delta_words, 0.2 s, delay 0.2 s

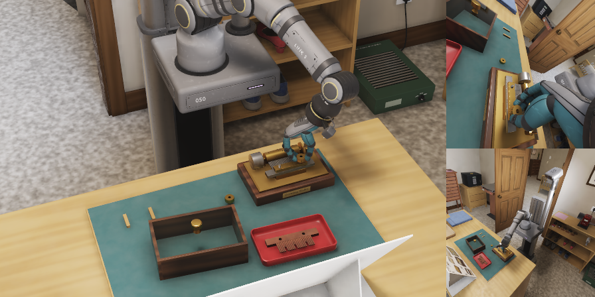R 144 1127 1294, 15 99 -7, -92 16 37, 15, tips 11 26 104, 20 53 105, 5 54 105. Base. Camera 1221, -2 65 76, 100 3 0

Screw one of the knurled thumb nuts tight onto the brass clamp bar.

R away 1 tipaway 1 cw 24 close 10t501506499i500498499m500498499 B500500500
